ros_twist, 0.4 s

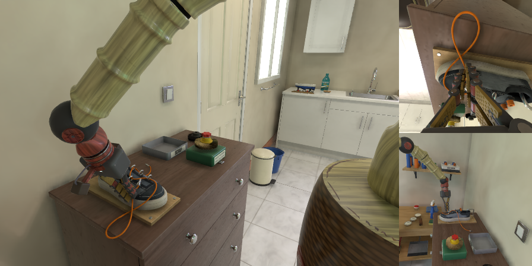R 644 -84 75, -7 -47 -88, 99 -12 -1, 0. Base. Camera 354 389 440, 18 -92 -33, -98 -20 1

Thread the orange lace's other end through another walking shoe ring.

twist: {linear: {x: 0.006, y: 0.000, z: -0.002}, angular: {x: 0.00, y: 0.01, z: -0.13}}
gripper: {position: 0.012}
cmd_vel: {linear: {x: 0.000, y: 0.000}, angular: {z: 0.000}}
